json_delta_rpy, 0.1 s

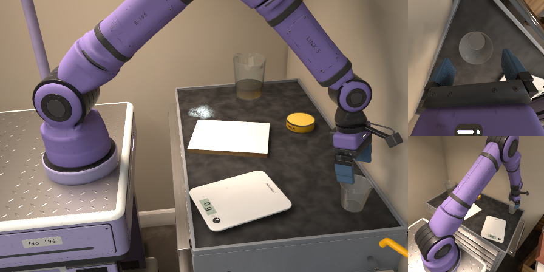R 895 -240 115, 15 -15 -98, -70 -71 0, 94. Camera 479 -1017 714, 7 85 -52, 99 -10 -4

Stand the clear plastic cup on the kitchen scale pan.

{"arm": {"position": {"x": 2.3, "y": -1.5, "z": -13.5}}}
